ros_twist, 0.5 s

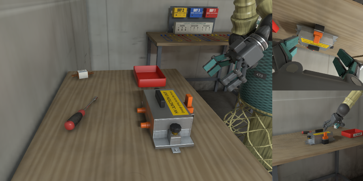R 618 101 166, 67 -22 -71, 32 95 1, 112. Base. Camera 1116 522 409, -40 -80 -44, -90 44 2

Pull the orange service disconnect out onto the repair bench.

twist: {linear: {x: 0.025, y: -0.015, z: -0.046}, angular: {x: 0.00, y: 0.00, z: 0.00}}
gripper: {position: 0.072}
cmd_vel: {linear: {x: 0.000, y: 0.000}, angular: {z: 0.000}}
